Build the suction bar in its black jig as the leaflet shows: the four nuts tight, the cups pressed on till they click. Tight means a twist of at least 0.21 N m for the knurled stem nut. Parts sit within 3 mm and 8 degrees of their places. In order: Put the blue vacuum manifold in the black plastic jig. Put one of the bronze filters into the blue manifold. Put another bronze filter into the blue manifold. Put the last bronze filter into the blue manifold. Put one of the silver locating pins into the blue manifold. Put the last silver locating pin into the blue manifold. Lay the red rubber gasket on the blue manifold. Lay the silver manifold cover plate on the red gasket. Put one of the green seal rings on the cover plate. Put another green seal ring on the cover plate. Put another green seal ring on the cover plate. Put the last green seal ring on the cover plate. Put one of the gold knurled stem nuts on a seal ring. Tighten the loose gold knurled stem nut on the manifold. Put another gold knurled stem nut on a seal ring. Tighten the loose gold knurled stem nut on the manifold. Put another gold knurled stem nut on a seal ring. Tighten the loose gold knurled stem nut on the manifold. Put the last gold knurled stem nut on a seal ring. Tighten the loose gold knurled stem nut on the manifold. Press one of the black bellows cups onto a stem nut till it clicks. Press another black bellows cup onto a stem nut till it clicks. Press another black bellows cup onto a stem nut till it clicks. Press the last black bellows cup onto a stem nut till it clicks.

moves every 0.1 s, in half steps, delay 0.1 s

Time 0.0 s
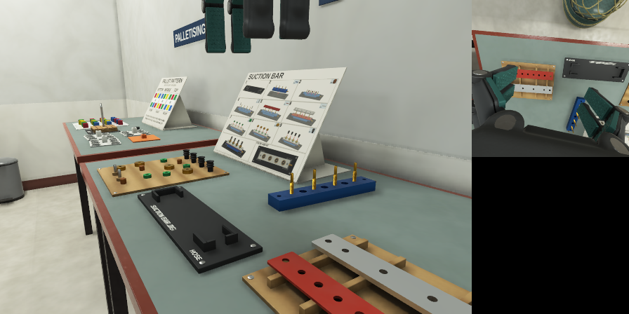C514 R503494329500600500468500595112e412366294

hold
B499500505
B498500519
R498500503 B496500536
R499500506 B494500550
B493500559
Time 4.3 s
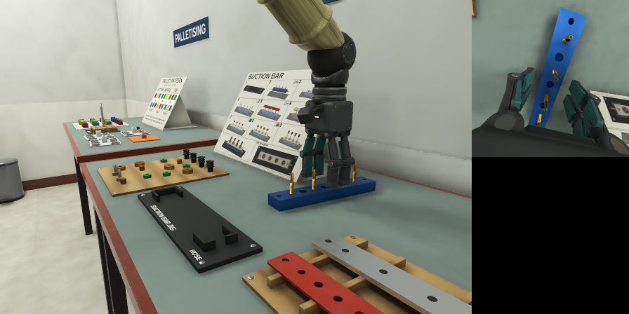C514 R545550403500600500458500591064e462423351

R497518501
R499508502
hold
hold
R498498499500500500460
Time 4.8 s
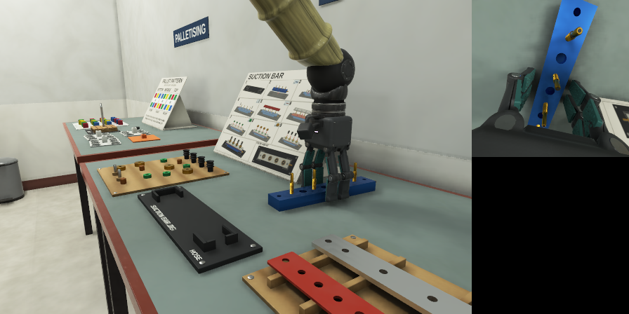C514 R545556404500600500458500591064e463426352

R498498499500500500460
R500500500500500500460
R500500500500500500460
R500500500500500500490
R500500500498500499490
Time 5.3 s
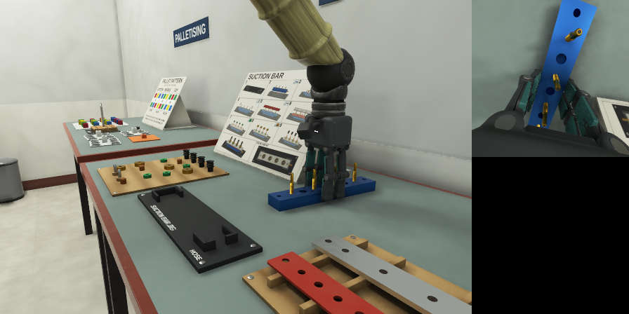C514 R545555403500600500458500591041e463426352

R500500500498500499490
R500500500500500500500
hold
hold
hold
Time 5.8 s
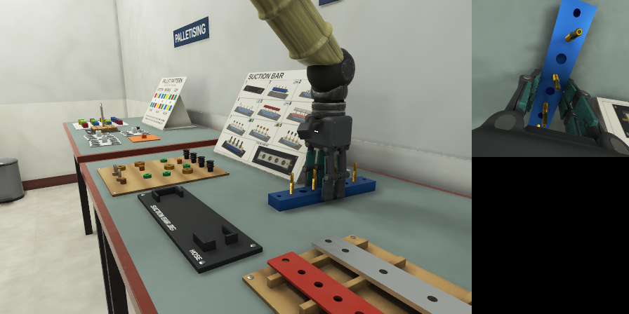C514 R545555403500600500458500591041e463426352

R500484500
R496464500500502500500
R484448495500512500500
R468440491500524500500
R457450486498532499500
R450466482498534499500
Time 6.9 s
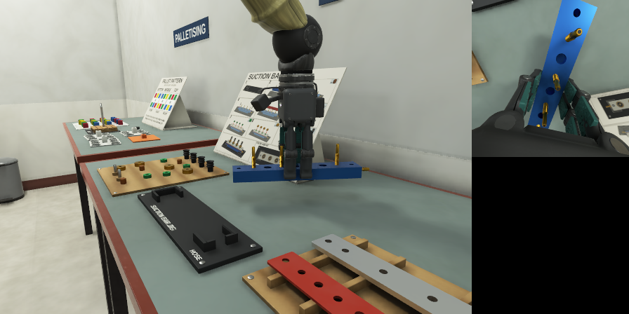C514 R527542397500600500500500600041e447405354

R442494480500534500500
R442496480499534502500
R443496478499534502500
R442494480500534500500
R442494480500534500500
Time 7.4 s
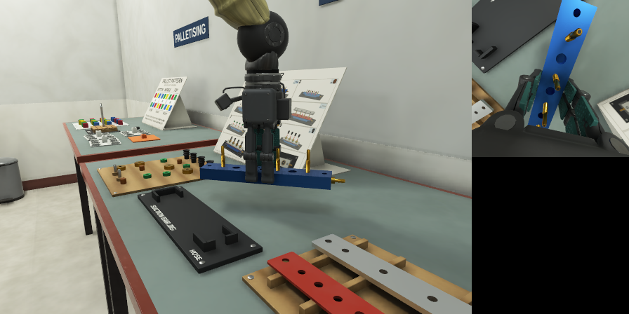C514 R509542390500600500538500593041e432395358

R442494480499534502500
R443496478499534502500
R443498478500534500500
R441498479500534500500
R442498480500534500500
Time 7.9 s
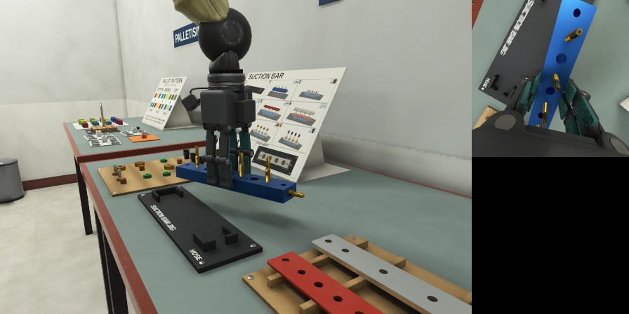C514 R495542385500600500564499577041e423390361

R445500479499534502500
R450504482499530502500
R458506484500526500500
R469512489500516500500
R479516492
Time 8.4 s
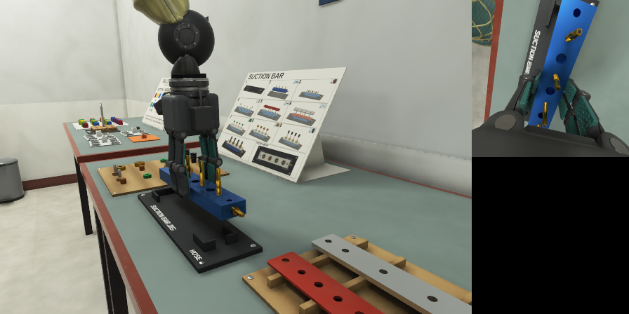C514 R481544380501600500584499554041e414387365

R489514496
R496508500
R497502501
R500500500
hold
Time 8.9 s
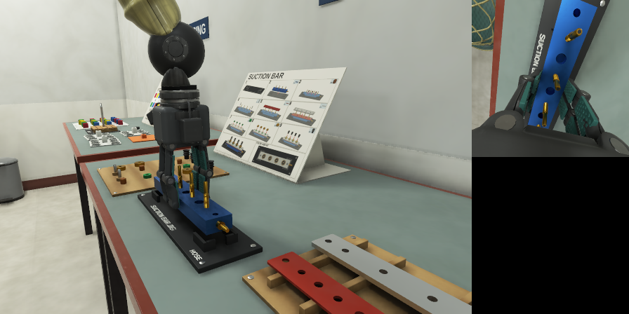C514 R478548379500600500585500552041e415388365

R500496500
hold
R498496499498502499500
hold
R499496502500500500500
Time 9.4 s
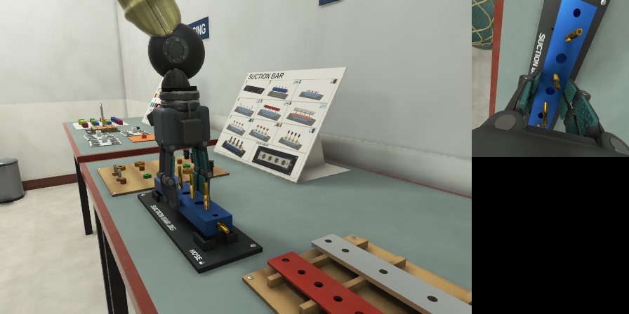C514 R478548379500600500586500551041e415388366

hold
hold
hold
hold
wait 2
R498498503
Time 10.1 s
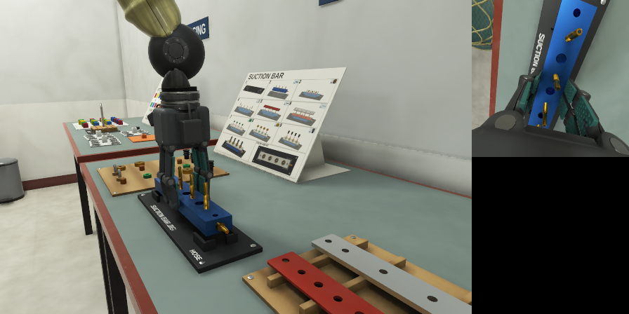C514 R478548379500600500586500551041e415389366

R497500505
R498504503
R499506502
R500506500
R498504499
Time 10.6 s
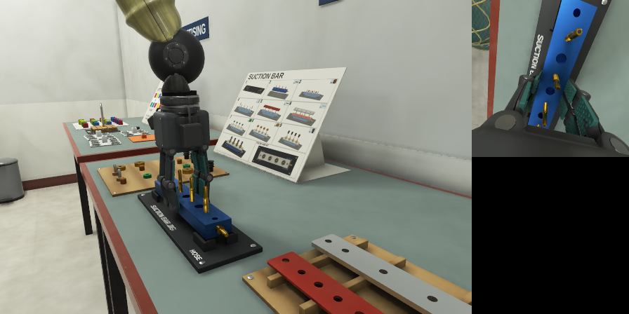C514 R478550380500600500586500551041e416390367

R498504499
R500506500
R500506500
R498504499
R497504501
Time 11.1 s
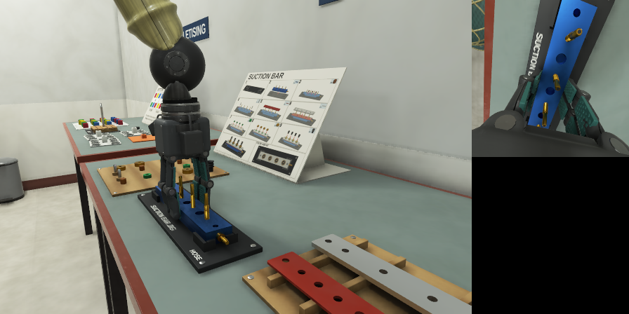C514 R478553380500600500586500551041e418391367

R499502502
R500500500
hold
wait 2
R500496500500500500500
hold
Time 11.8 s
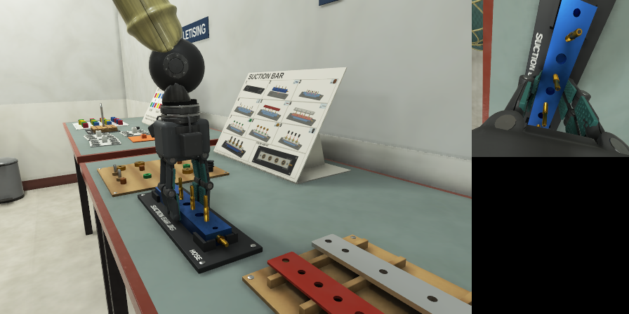C514 R478553380501600500586500551041e418392367

hold
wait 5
R498500499500500500510
hold
hold
hold
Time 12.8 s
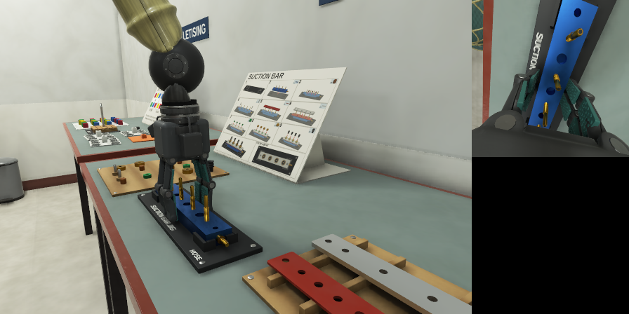C514 R477553380501600500586499551052e418392367

R500496500
R499482502
R496462502
R490434508e458460480
R488422512e458452466
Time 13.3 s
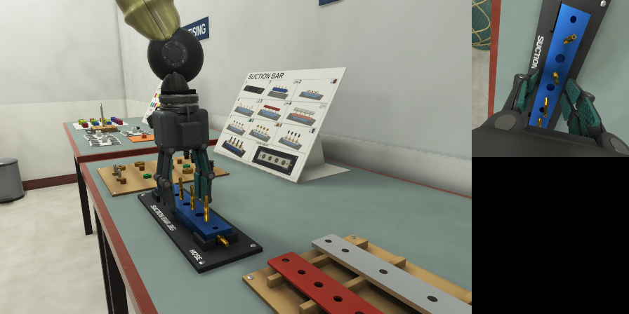C514 R477548380501600500586500551052e415389367

R491448507e489464456
R496484502e525480450
Re541488450
Re543492451
Re541494450
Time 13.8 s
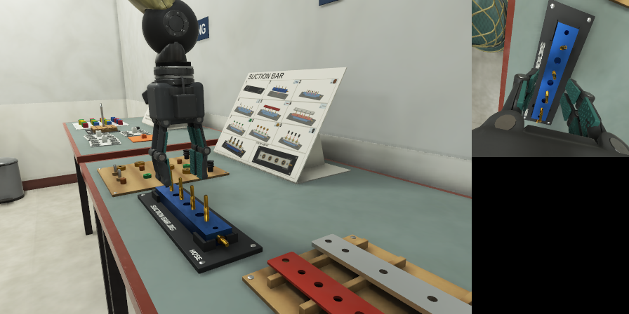C514 R476539382500600500586500551052e415380355

Re538496451
Re538498451
Re540500452
Re539502453
Re539504453
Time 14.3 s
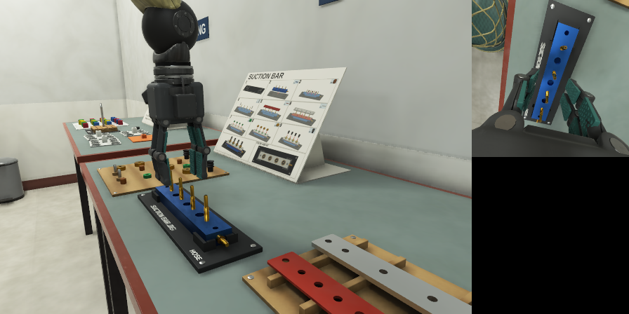C514 R476539382501600500586500551052e428379339

Re538506451
Re539508449
Re541510450
R499498502500500500474e542512448
R482494519e520506474
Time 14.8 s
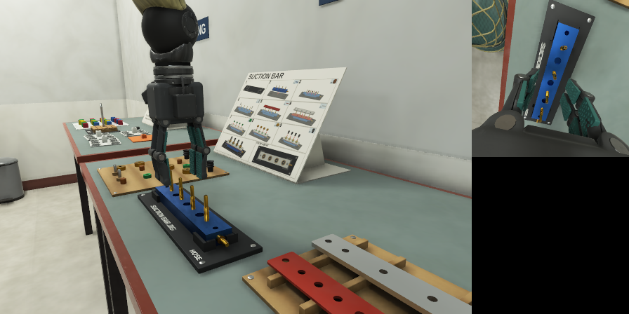C514 R476539382501600500586500551052e436381328

R454486547e484494516
R431484569e463488548
R423490575e458492559
R425498576e459498562
R427502573e460502560
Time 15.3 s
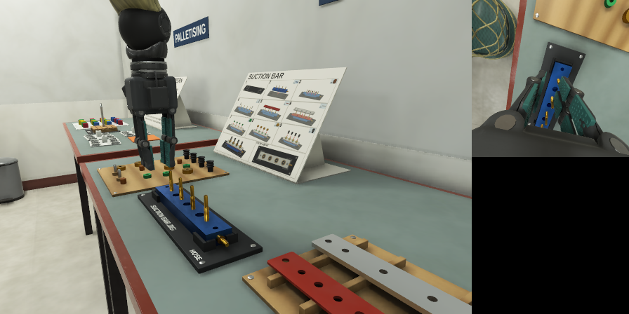C514 R460536397501600500586499551026e432380333

R426502575e461502558
R425502576
R426508575
R429516569e467516560
R439530559
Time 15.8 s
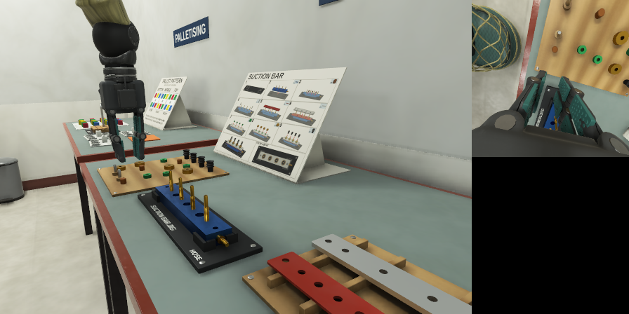C514 R438538420501600499586499551026e418382354

R455542545e496532551
R472544528
R488536512
R496524502
R499512502
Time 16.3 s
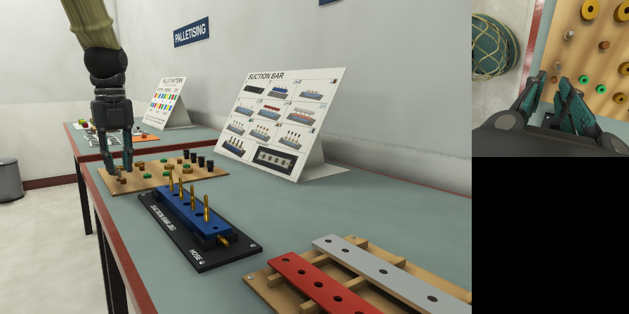C514 R431548427501600500586500551026e416388364

R500506500
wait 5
R500500500
hold
hold
R503508506
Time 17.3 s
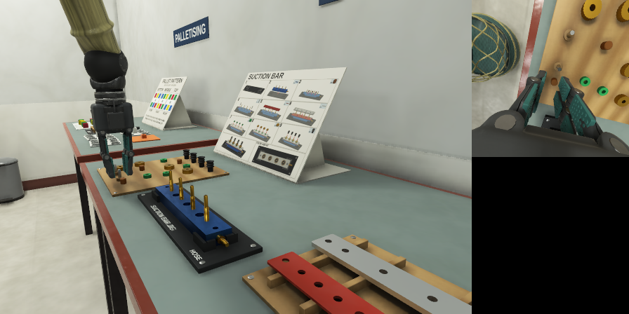C514 R431549427501600500586499551026e417389365

R506516513
R504520509
R502520504
R500514500
R500508500
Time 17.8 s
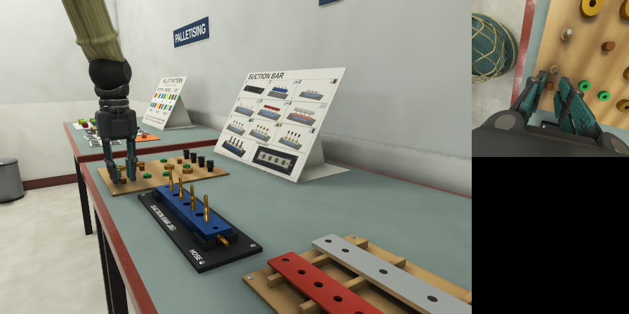C514 R432553428501600500586500551026e418392369

hold
hold
R500498500500500500474
hold
R500500500
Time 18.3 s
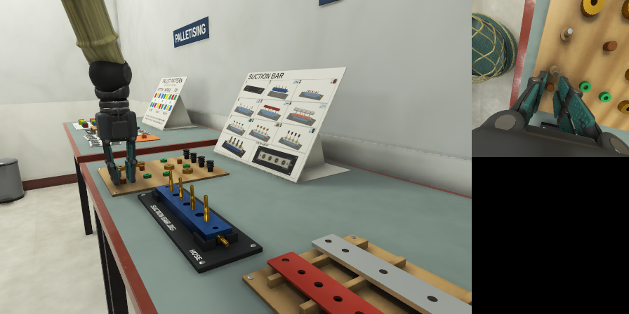C514 R432554428500600500586500552009e418393369

hold
hold
hold
R499484502
R503464499e505480473
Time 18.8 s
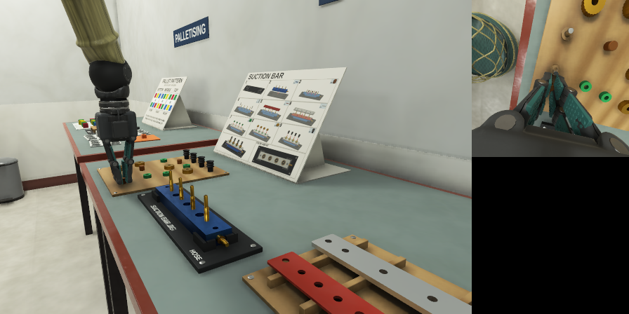C514 R432554428500600500586500552008e418393369

R509440489e509466450
R520426474e506456434
R537432457e513458427
R552448440499500502500e526466425
R561468432e533476429
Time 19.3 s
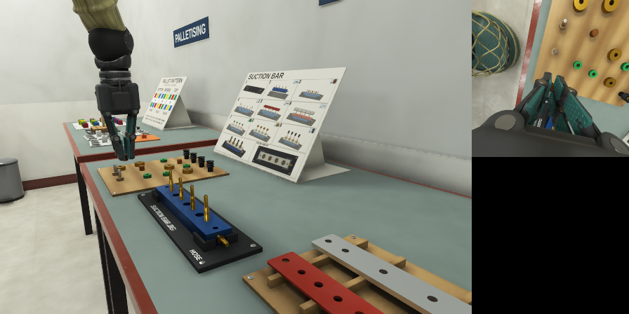C514 R438537421501600500586499551008e419383355

R564484427e534486434
R564492427e534492439
R565496425e533494440
R565498425e532496442
R566500428e532500442
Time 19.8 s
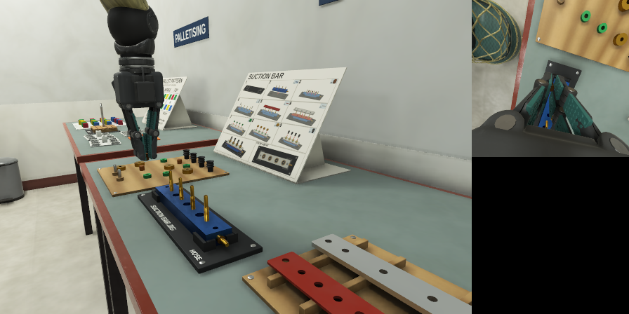C514 R456533400500600500586500552008e429379335

R567500426e533502440
R565500425e531502439
R563500426e528504440
R562502427
R557504436
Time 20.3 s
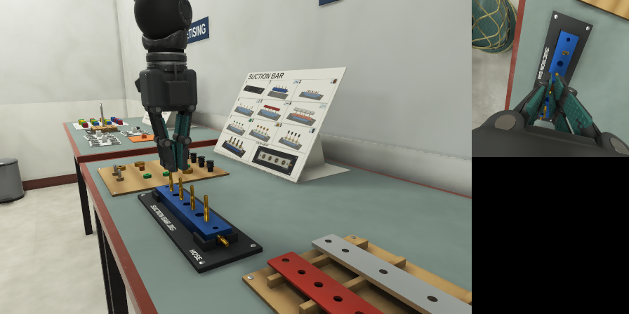C514 R476534377500600500586500552008e441380314

R548506447
R533510464e518510473
R520514477e516510484
R509512489e509506501
R502510497e504504505
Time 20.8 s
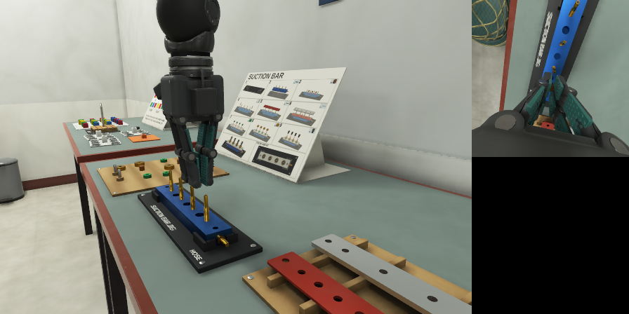C514 R484537368500600500586500552008e445383308

R500508500e501502505
Re501502505
R499502502
R499502502
hold
